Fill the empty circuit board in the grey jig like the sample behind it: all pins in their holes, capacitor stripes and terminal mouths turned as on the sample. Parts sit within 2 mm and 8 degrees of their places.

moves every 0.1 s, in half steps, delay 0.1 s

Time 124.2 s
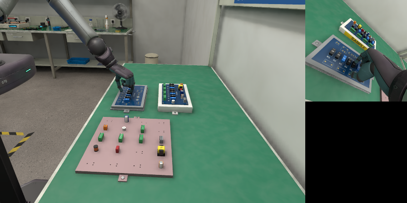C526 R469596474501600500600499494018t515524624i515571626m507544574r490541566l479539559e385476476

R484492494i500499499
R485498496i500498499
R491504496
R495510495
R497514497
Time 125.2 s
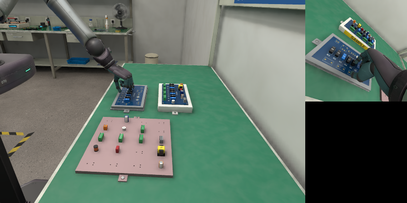C526 R467596473502600500600498494016t515524624i515568624m507544574r490541566l479539559e382478479

hold
Ri500504502
Ri500505502
Rt500499500i500506502
R496508499i500507501
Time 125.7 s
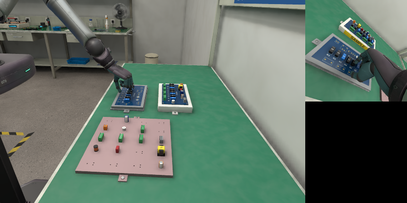C526 R467596473502600500600498494016t515524624i515568625m507544574r490541566l479539559e382478479

R496502499
R498500499i500507501
R498498499
R500488498i500506501
R501476494
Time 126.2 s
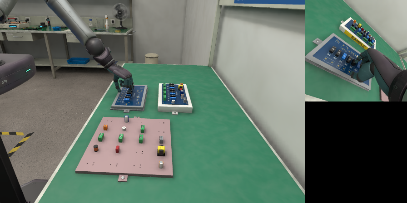C526 R467596473501600500600499494020t515523624i515573626m507544574r490541566l479539559e383477478

R509470477500504502500i500499500
R520470454500510500500i500496499
R533478424500522500500i500495499
R544488401500534500500e563478456
R552494384500548500500e581480443
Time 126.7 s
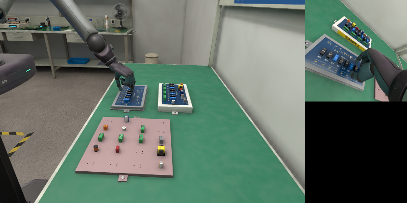C526 R470591466500600500599500487019t515523624i515572625m507544574r490541566l479539559e388470471

R556498375500558500500e589484435
R559498369500566500500e593488426
R558498367500572500500e592494422
R558498367500578500500e588502423
R558498367500580500500e585512426
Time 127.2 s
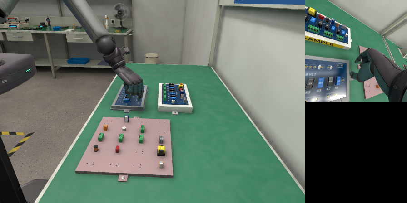C526 R482591441501600500586500448019t515523624i515571625m507544574r490541566l479539559e405467459

R559500369500582500500e586518422
R559498369500582500500e588522413
R559498369500582500500e589528400
R558498367500580500500e585534393
R559498369500574500500e580540390
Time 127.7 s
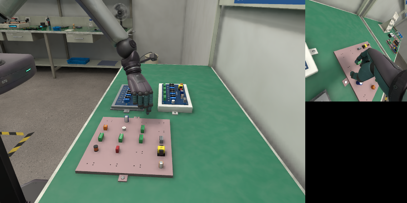C526 R495591415500600500545500411019t515523624i515571625m507544574r490541566l479539559e422470442

R557498371500568500500e574546388
R553500380500558500500e563548394
R546504394500548500500e553550403
R536514417500536500500
R523524441502524500500
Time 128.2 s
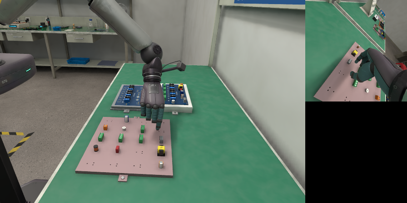C526 R506591392500600500504500400019t515523624i515571625m507544574r490541566l479539559e436478421

R512528466500516500500
R506524482
R501518494
R499510496
hold
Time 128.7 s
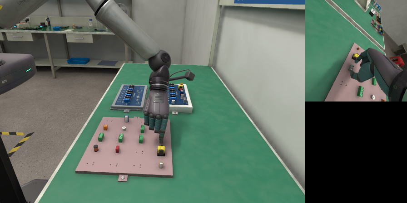C526 R508596386500600500494500400019t515523624i515571625m507544574r490541566l479539559e441485415

hold
hold
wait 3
R500514500t500504500i500496500
R502526500
R502528500502500500500i500496500
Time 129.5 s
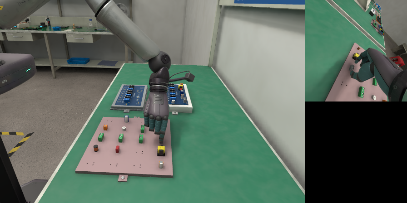C526 R508597386500600500494500400016t515525624i515569625m507544574r490541566l479539559e441486415

R502518500t500503500i500496500
Rt500503500i500496500
Rt500503500i500496500
R498500499t500503500i500495500
Rt499500500i500499500
Rt500504499i500495498m500500499r500500499
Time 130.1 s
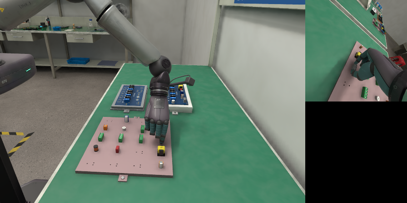C526 R509601386500600500494500400010t515529624i515564626m507544574r490541566l479539559e442489415

Rt501509498i502491497m500500497r500500497l500500497
Rt501511497i502489497
Rm500500497r500500497
Rt501511497i501489497m500500497r500500497l501501498
Rm500500497l501501498
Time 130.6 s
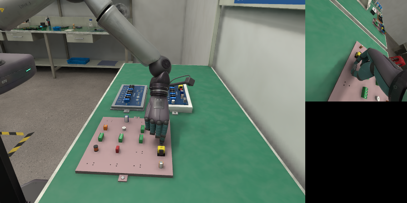C526 R509601386500600500494500400008t515530624i516563625m507544571r490540562l479540556e442489415

R498496500m500500497r500500497l500501498
R498486500
R497470503500498500500m500500497r500501497l500500498
R493452514500482500500
R487442530500462500500m500500497r500501498l500501498
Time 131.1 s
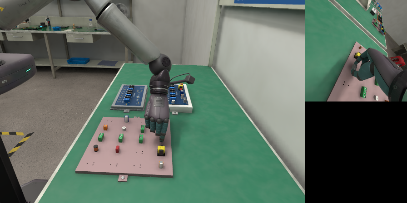C526 R509597387500600500496500400008t515530624i515563625m507544566r490541558l479541553e441486415

R479448550500442498500e455422527
R473462566500426498500m500501497r499501498e449422535
R470478573500416500500e451434536
R470488573500412500500
R471494569500412500500
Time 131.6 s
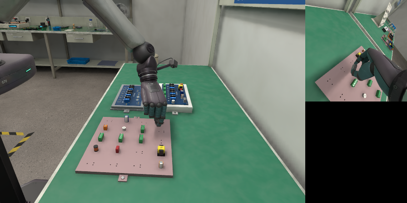C526 R505590397500600500538500407009t515530624i515563625m507545563r490542556l478542551e434474419

R473498566500410500500
R474498564500410500500e466470539
R475500558500414500500
R477500549500428500500
R478502536500446502500e482494535
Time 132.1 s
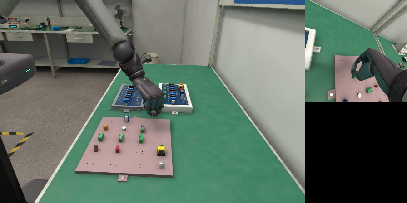C526 R501590410501600499584499446009t515530624i515563625m507545562r490542556l478542551e426466426

R482500527500458502500e495488487
R486500520502464501500e504482439
R490498519502466500500e508482416
R488498526502456500500e513484390
R487496538500438500500e512488363
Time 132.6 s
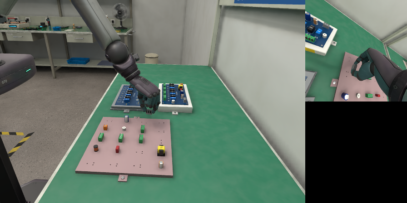C526 R498591416500600500596500472009t515530624i515563625m507545562r490542556l478542551e424464424

R483496549500424500500e511498349
R480496554501414498500e508510348
R481494556501410498500e506520356
R479494557501410498500
R479494557501410498500
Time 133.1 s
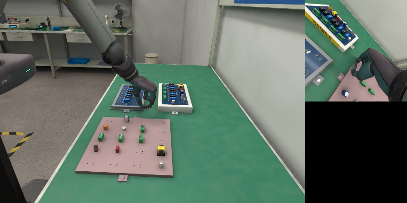C526 R494591426500600500597501524009t515530624i515563625m507545562r490542556l478542551e426463398

R479496559501410498500
R478496561502408500500
R476498561502408500500
R475498566502410500500
R471498569502410500500
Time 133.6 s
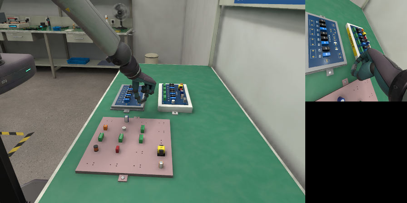C526 R490590438500600500565500576009t515530624i515563625m507545562r490542556l478542551e428471379

R471502575500412500500e532554496
R468508580500416500500
R473518568500430500500
R482530544502452500500
R489532521502472500500
